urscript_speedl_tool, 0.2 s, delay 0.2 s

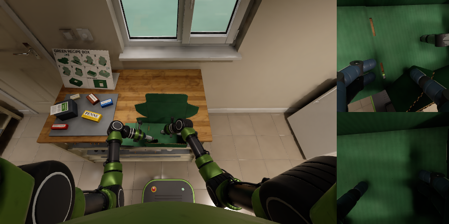R 19 932 370, 3 98 17, 100 -3 -2, 78, tips 0 -48 146, 12 47 147, -12 47 147. L -136 896 331, 37 91 20, 90 -29 -32, 53, tips 0 36 146, 12 -34 147, -12 -34 146. Base. Head 0 60. Camera 1772, 0 86 50, 100 0 0

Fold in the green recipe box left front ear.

speedl(in_tool([0.000, 0.000, 0.000, 0.00, 0.00, 0.00]), a=5) # right
rq_move(77) # right
set_thumb([0.000, 0.000, 0.000]) # right
set_index([0.000, 0.000, 0.000]) # right
set_middle([0.000, 0.000, 0.000]) # right
speedl(in_tool([-0.021, -0.104, -0.039, 0.00, 0.00, 0.00]), a=5) # left
rq_move(146) # left
set_thumb([0.000, 0.000, 0.000]) # left
set_index([0.000, 0.000, 0.000]) # left
set_middle([0.000, 0.000, 0.000]) # left
set_base([0.000, 0.000, 0.00])
set_head([0.00, 0.00])
